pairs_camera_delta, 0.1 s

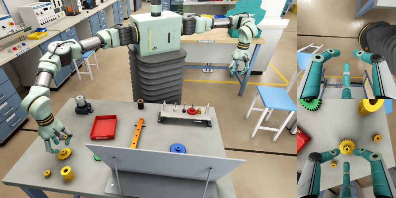R -395 206 761, 4 79 61, -93 26 -28, 39, tips 0 -27 146, 24 14 146, -24 14 146. L 535 -169 1048, 3 79 61, -91 28 -31, 38, tips 0 27 147, 23 -14 147, -23 -13 147. Base. Camera 687, -3 -79 -61

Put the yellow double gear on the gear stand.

R: position x=-4 y=+6 z=+2 rotation rx=-0.3 ry=-0.1 rz=+0.3 grip=+1 thumb thumb_x=+0 thumb_y=+1 thumb_z=+0 index index_x=+1 index_y=+0 index_z=+0 middle middle_x=+0 middle_y=+0 middle_z=+0 | L: position x=+0 y=+0 z=+0 rotation rx=+0.0 ry=-0.1 rz=+0.1 grip=+1 thumb thumb_x=+0 thumb_y=+0 thumb_z=+0 index index_x=+0 index_y=+0 index_z=+0 middle middle_x=-1 middle_y=-1 middle_z=+0
